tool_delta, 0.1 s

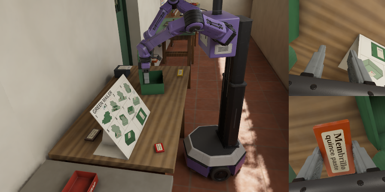R 2 635 1778, 0 100 1, -27 0 -96, 57. L -34 589 1289, 0 100 -1, 1 -1 -100, 45. Base. Camera 781, -4 48 88, 100 8 0

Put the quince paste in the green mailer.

R528566495499501485490 L500500500 B500500500
